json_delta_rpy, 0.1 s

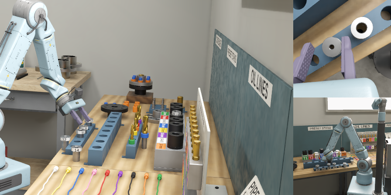R 418 -124 75, 11 -70 -71, -99 -15 0, 48. Base. Camera -975 -1392 563, 81 56 -20, 58 -82 6

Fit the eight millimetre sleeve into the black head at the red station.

{"arm": {"position": {"x": 1.0, "y": -0.2, "z": -1.4}, "grip": 0.62}}
